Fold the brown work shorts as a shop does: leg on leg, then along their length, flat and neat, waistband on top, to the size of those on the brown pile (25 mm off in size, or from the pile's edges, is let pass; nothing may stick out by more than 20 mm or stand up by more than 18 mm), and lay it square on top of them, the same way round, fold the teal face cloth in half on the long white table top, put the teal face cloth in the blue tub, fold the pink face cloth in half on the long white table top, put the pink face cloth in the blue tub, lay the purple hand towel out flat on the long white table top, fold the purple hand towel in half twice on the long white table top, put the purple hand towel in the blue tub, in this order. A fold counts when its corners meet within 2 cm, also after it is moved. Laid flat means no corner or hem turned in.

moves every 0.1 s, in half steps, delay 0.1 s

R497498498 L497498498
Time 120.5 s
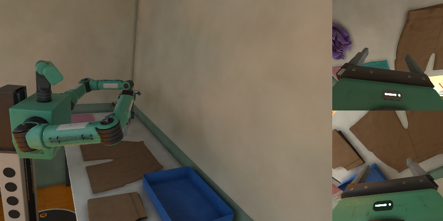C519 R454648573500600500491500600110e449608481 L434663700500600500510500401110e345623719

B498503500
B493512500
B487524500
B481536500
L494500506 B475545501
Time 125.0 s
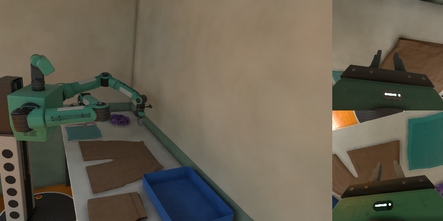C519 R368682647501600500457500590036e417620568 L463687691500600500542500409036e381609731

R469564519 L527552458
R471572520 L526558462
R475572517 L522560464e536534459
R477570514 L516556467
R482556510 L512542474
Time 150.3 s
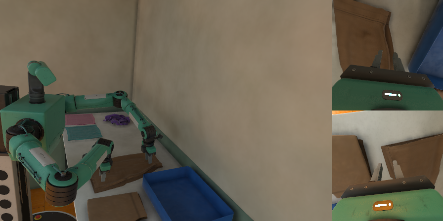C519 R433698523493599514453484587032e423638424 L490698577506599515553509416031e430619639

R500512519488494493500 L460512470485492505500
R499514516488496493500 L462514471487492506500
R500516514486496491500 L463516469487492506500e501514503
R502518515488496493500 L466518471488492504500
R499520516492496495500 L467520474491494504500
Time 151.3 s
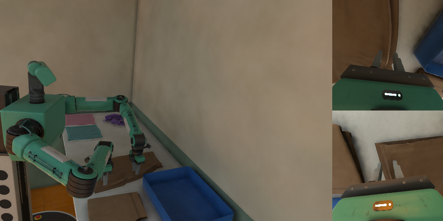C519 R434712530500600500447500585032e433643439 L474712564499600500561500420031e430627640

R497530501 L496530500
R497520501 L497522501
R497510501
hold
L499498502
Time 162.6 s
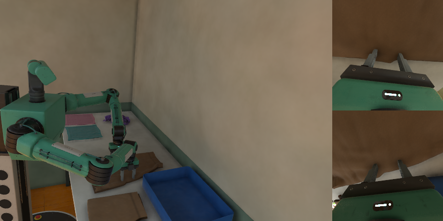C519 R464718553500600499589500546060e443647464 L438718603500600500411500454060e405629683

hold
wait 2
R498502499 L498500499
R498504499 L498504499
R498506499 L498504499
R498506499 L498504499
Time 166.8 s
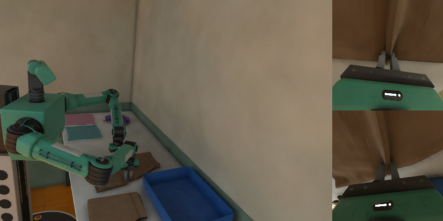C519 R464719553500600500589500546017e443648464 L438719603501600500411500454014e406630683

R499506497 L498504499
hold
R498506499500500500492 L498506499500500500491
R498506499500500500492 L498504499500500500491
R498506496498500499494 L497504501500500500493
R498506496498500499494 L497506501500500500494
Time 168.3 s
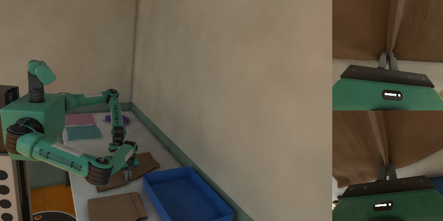C519 R464718553500600500589500546008e443647464 L438718603501600500411501454008e405629683

R499468497 L498468499
R497462498 L498462499
R497462498 L497462501
R498462499 L497462501
R498460499 L498460499
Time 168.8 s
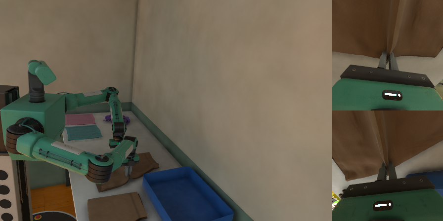C519 R464709553500600500589500546008e443643463 L438709603501600500411501454008e404625684

R498460499 L498460499
R499460497 L497462501e497476501
R499464497 L498464499
R498468499 L498466499
R498474499 L498474499502500501500
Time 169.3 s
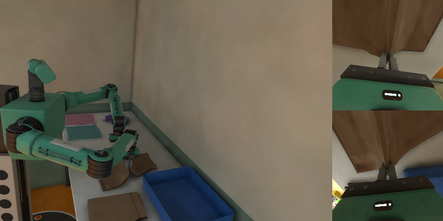C519 R464699553500600500589500546008e443637463 L438699603501600500411501454008e402620685

R498480499 L497482501
R498490499 L498490499
hold
hold
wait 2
R499490497 L497490501
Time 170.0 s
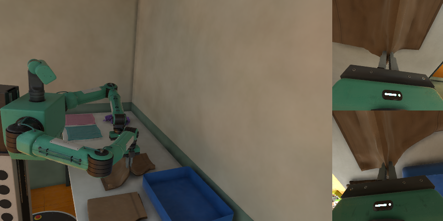C519 R464697553500600500589500546008e443636463 L438697603501600500411501454008e402618685

R498480499 L497480501
R498470499 L498470499
R497462498 L498462499
R499454497 L497456501
R498450499 L496452500
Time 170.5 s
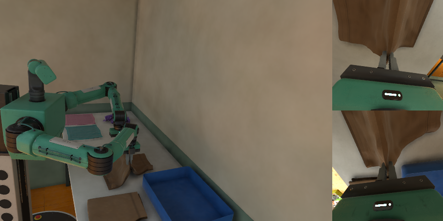C519 R464688553500600500589500546008e444632463 L438689603501600500411501454008e401615686

R498452499 L498450499
R498452499 L498452499
R498452499 L498450499
R498450496 L498452499
R498450496500502500500 L498450499499502502500
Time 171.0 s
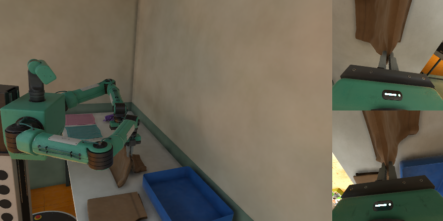C519 R464676553500600500589500546008e443626463 L438676603501600500411501454008e399610686

R498450496500504500500 L498450499
R498450496500504500500 L501450498502504501500
R497448493500506500500 L504448498503506499500e496476491
R495448490500506500500 L505450496500506500500e496474488
R494452487500506500500 L506452494500506500500e499480490
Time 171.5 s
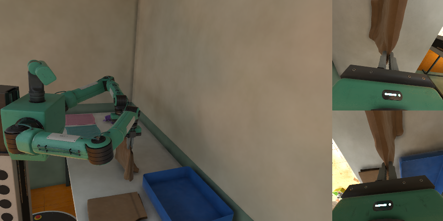C519 R463663552500600500591500542008e443620462 L439662603500600500409500458008e397604685

R496454488500508500500 L509456494500508500500
R496462488500510500500 L510462495500510500500
R494466487498514499500 L513466494500512500500
R491468485498516499500 L514466492500516500500
R490468482500516500500 L515468491500518500500
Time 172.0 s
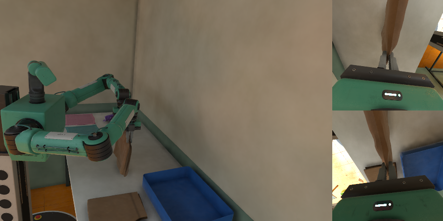C519 R462652549500600500595500532008e441615460 L443652602500600499405500468008e398601683

R488470481500518500500 L517470492501518498500
R488472481500518500500 L521472490501516498500
R487474480500516500500e491480485 L522474488500516500500
R487478480500516500500e488476481 L524478489500516500500
R486482481500514500500e489478484 L521482490500516500500
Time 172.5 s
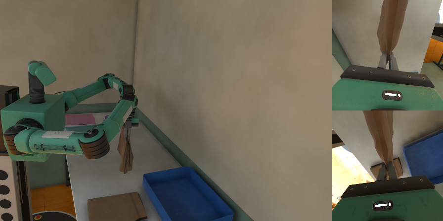C519 R459646544500600500599500517008e439610456 L449645599500600500401500483008e402599678

R488488485500512500500e490480486 L517488492500512500500
R491492487500508500500e490480489 L511492493500508500500
R495494492500504500500 L505494496
R497496498
L497498501501500498500
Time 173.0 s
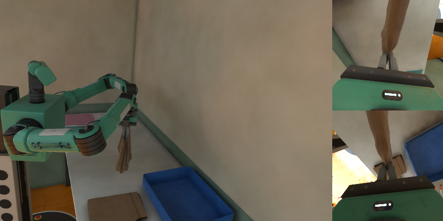C519 R458644541500600500599500511008e437606453 L452644598499600499401499489008e404598676

hold
hold
hold
hold
hold
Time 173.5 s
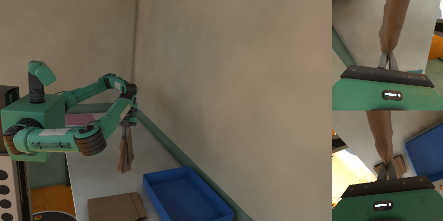C519 R458644542500600500599500511008e437606453 L452644598500600500401500489008e404598676

hold
hold
hold
hold
hold
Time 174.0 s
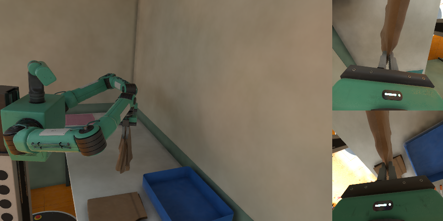C519 R458644542500600500599500511008e437606453 L452644598500600500401500489008e404598676

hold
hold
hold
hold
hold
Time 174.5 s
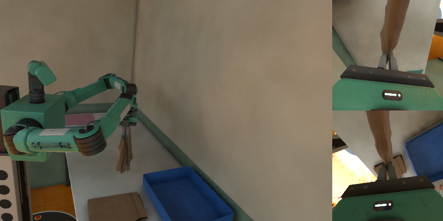C519 R458644542500600500599500511008e437606453 L452644598500600500401500489008e404598676

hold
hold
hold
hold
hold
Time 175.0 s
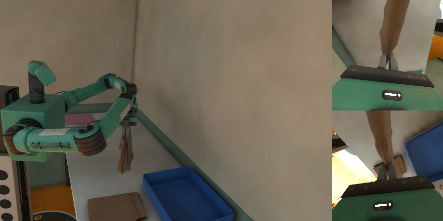C519 R458644542500600500599500511008e437606453 L452644598500600500401500489008e404598676

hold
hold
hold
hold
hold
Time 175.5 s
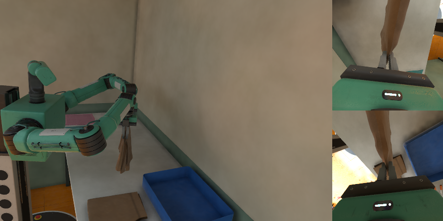C519 R458644542500600500599500511008e437606453 L452644598500600500401500489008e404598676

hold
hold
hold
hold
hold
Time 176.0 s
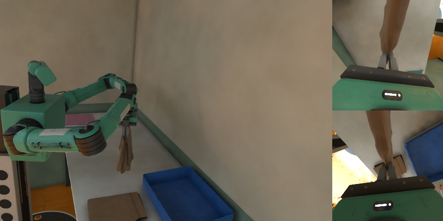C519 R458644542500600500599500511008e437606453 L452644598500600500401500489008e404598676

B499496501
B497489504
B495481507
B494473509
B492466512
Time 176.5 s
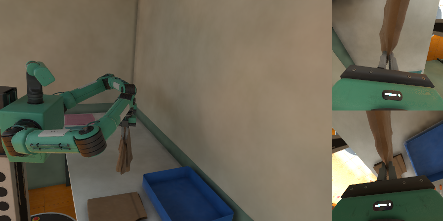C519 R457644537500600500599500512008e437606447 L450644593500600500401500488008e401598670

B491459515
B489454517
B488448519
B487443520
B486438522
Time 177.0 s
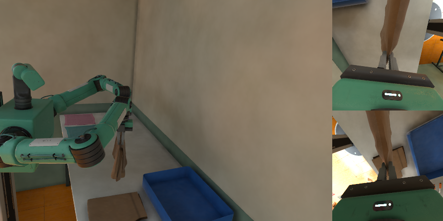C519 R454644519500600500598500519008e441606428 L444644574500600500402500481008e389598648

B485435523
B485433524
B485432525
B485431525
B485431525
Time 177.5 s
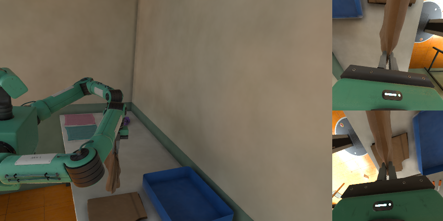C519 R453644493500600500596500528008e448606402 L437644548500600500404500472008e376598616

B485432524
B485434524
B486437523
B487441521
B488446519
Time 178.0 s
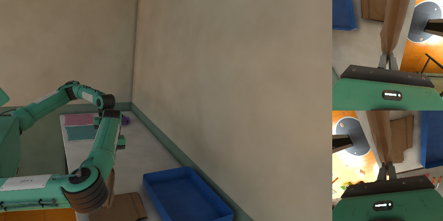C519 R454644469500600500593500536008e457606378 L434644521500600500407500464008e367598585

B489451518
B490457516
B491464513
B493471510
B495478508
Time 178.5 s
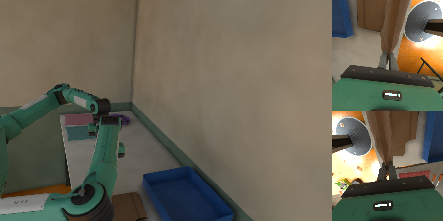C519 R456644453500600500591500541008e464606363 L433644505500600500409500459008e362598564

B496486505
B498494502
hold
hold
hold
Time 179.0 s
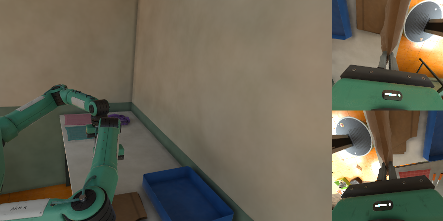C519 R456644452500600500591500542008e465606360 L432644503500600500409500458008e362598561

hold
hold
hold
hold
hold
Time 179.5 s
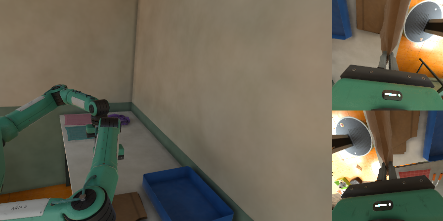C519 R456644451500600500591500542008e465606360 L432644503500600500409500458008e362598561

hold
hold
hold
hold
hold
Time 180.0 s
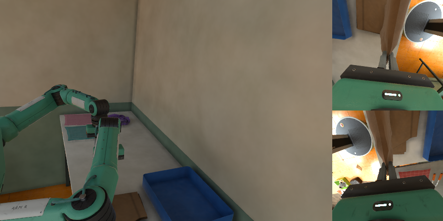C519 R456644451500600500591500542008e465606360 L432644503500600500409500458008e362598561

hold
hold
hold
hold
hold
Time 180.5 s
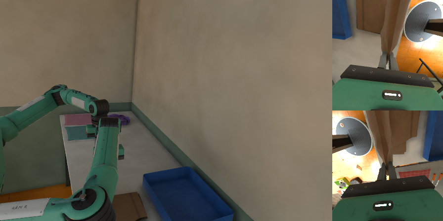C519 R456644451500600500591500542008e465606360 L432644503500600500409500458008e362598561

R506498501 L506498501
R512498503 L512498503
R521498504 L522498505502500499500
R529498505500500497500 L531498506
R536498507 L535498505500500497500
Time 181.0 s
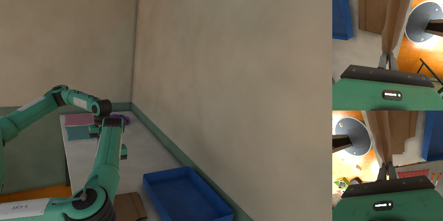C519 R461644453500600500591500542008e465606361 L437644504501600500409501458008e364599559

R537498508502500499500 L537498508500500497500
R537498508502500496500 L539498510
R537498508 L537498508503500497500
R536498510 L537498508e523498484
R537498511500500497500 L536498510500500497500e523500484
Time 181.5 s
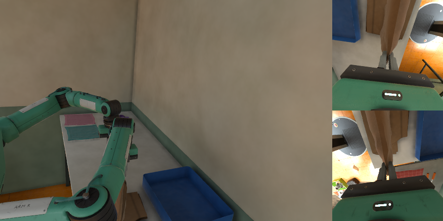C519 R472644455502600501591498542008e465607364 L448644507502600501409502458008e370599556

R537498511502500496500 L537498511500502497500e522502485
R536498512 L537500511
R537498511 L537498511503500497500
R537500511502500496500 L537498511
R537500511 L537498511502500496500
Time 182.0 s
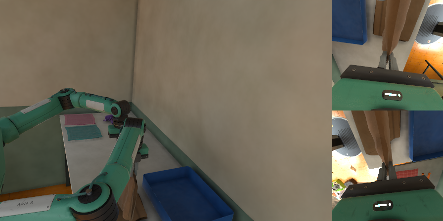C519 R483645459504600502591495542008e466608368 L459644510504600502409504459008e376600552

R538498513 L538498513
R541498516502500496500 L540500514502500496500
R544500516 L542502517e525504477
R544502516502500496500 L544502516502500496500e528504475
R544502516 L544500516e528506475
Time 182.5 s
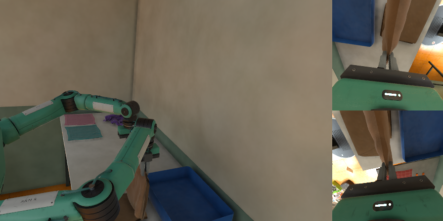C519 R495645463506600503591493542008e465609374 L471645515506600503409507459008e382601547

R538502516502500496500 L541502513502500496500
R535504515 L537502514502500496500
R530506512502500496500 L529504510502500496500
R522508508502500496500 L520508509502500496500
R514512504502500496500 L513514507502500496500
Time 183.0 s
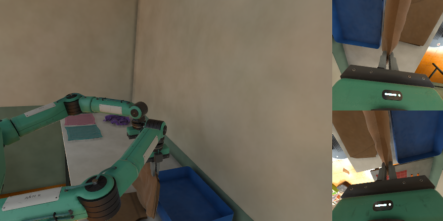C519 R504647467509600504591490541008e465610380 L481647518509600504409510459008e387603542

R508520504502500496500 L509520505502500496500
R505530503502500496500 L506530501502500496500
R503534500502500496500 L503536500502500496500
R500528500502500496500 L501530502502500496500
R499520498502500496500 L498518501e503508500
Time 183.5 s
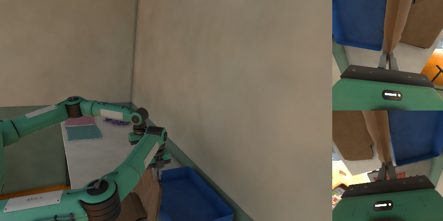C519 R506655468512599505590487541008e466614379 L483656520512599506410513459008e388608544

R497510500 L496508498e503502497
hold
hold
hold
hold
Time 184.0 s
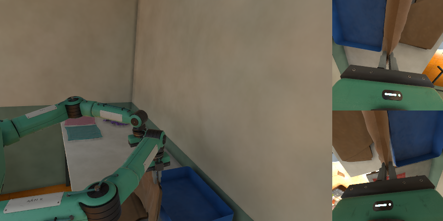C519 R506657468513599506590486541008e466614378 L483657519512599506410514459008e387607544

hold
R496496498 L497496500
hold
R497496500
hold
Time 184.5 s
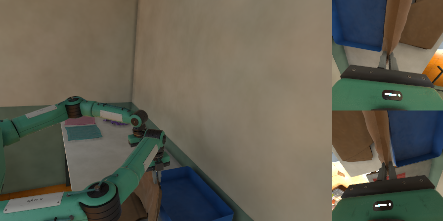C519 R506657468513599506590486541008e466614378 L483657520512599506410514459008e387607544

hold
hold
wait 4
R496502498 L496502498500498497500
R495506497500500497500 L493506498502498496500
R492512496502500493500 L492512499503500495500
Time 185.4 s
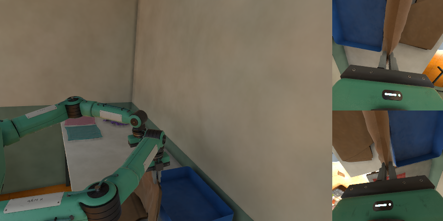C519 R506658468513599506590485541008e466615378 L482658519514599507410515459008e387608545

R492516496504500492500 L490516498502500493500
R491520495504500492500 L489520496502500493500
R489520493504500492500 L489522496504500492500
R488520494504500492500 L488520494504500492500
R487518493504500492500 L487518493502500490500
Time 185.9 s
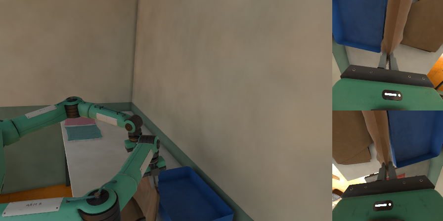C519 R504664467521597509589477540008e467617373 L480664519520597510411523460008e383610549

R484518493504500492500 L484518493504500489500
R484518493504500492500 L482518494505498491500
R482516491505500491500 L484516493504500492500e489500509
R482514491505500491500e501502482 L482516491504500492500
R480514491504500492500 L480512491504500492500
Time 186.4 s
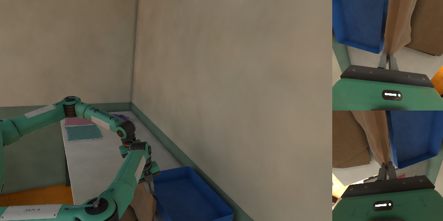C519 R500669465529595513586468539008e468619367 L476669517529595513414532460008e379610553

R480510491504500492500 L480512491504500492500
R478512489502500493500 L480512491504500492500
R478510489503500495500 L478510489502500493500
R478508489503500495500 L478508489501500494500
R480504491503500495500 L480506491502500496500
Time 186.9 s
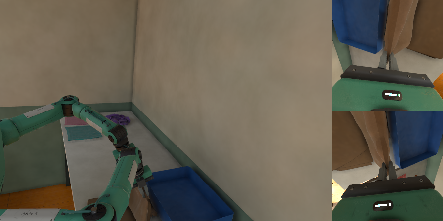C519 R495672463535592516584462538008e468620362 L471672514535592516416538461008e375611556

R484502493502500496500 L482502494502500496500
R489502493500500497500 L488500494502500496500
R493500495 L493500498
hold
hold
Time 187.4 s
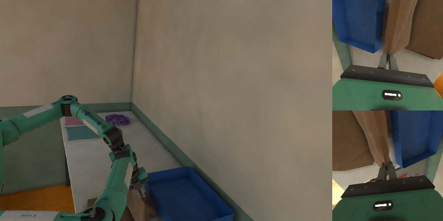C519 R492673462537592516583460538008e468620360 L469673513537591517417541462008e374611557

hold
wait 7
R493500498500500497500 L495500497502500499500
R488504494502500496500 L488504494503500497500
R481508489503500495500 L481506492503500495500
R477510488504500492500 L476510489502500493500
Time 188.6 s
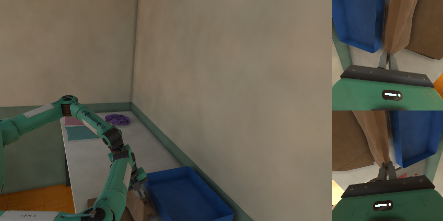C519 R491674461538591517583458537008e468620358 L468674512538591518418542462008e373611558

R474512487504500492500 L473512488504500492500
R473514488504500492500 L473514488504500492500
R472516487504500492500 L472516487504500492500
R472516487505500491500 L472516487504500492500e494502505
R473516486505500491500 L473516488504500492500
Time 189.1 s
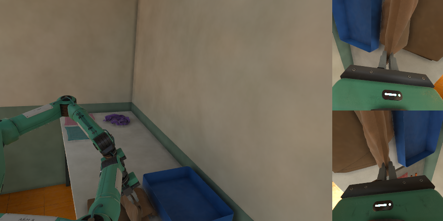C519 R484678458545587520579450536008e468623354 L461679509545587521421550464008e370613560

R473516486504500492500 L473514488504500492500
R474516487504500492500 L473516488504500492500
R476518489502500490500 L473518488505500491500
R474518487502500490500 L473520488505500491500
R474518487505500491500 L474520487504500492500
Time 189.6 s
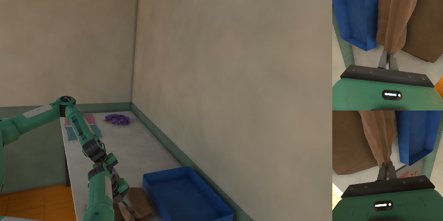C519 R477684455552582523574443534008e468626352 L454684506552582524425557466008e369615562

R474518487505500491500 L476518489504500492500
R474520487504500492500 L476518489505500491500
R474520487504500492500e500514500 L474520490505500491500
R474520487505500491500e500512500 L473520488504500492500
R476518489505500491500 L474518487504500492500
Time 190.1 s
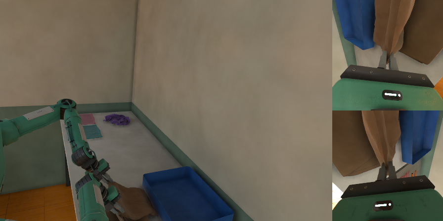C519 R471689452559576527569435531008e468630351 L448690503559576527430565469008e369620563

R476518489504500492500 L476518489504500492500
R474520487502500490500 L476520489504500492500e507516497
R474520487502500490500 L474518490504498492500
R474518487504500492500 L473518488504500492500
R474520487504500492500 L474520487505500491500
